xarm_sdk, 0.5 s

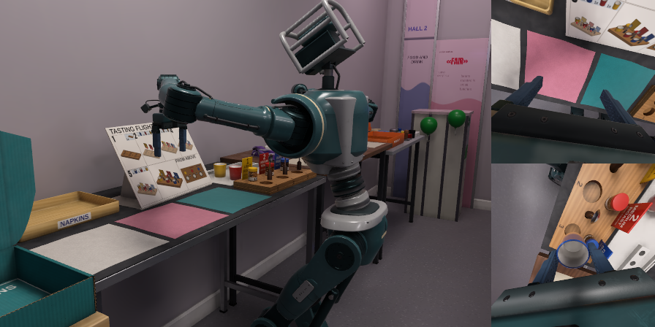R 298 -387 1015, 0 1 -100, 82 57 1, 57. L 451 268 1044, 0 0 -100, 0 -100 0, 110. Base. Camera -446 1303 1263, 50 -84 -19, -86 -51 0
right.set_servo_cartesian([298.0, -387.0, 1014.8, 179.7, -0.3, 124.8])
right.set_gripper_position(440)
left.set_servo_cartesian([451.5, 268.2, 1043.7, 180.0, 0.0, 0.0])
left.set_gripper_position(850)
base.move(0.0, 0.0, 0.0)

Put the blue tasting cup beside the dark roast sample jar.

right.set_servo_cartesian([296.2, -387.1, 948.7, 179.8, -0.4, 124.8])
right.set_gripper_position(415)
left.set_servo_cartesian([451.6, 268.2, 1043.5, 180.0, 0.0, 0.0])
base.move(-0.2, 0.1, 0.0)
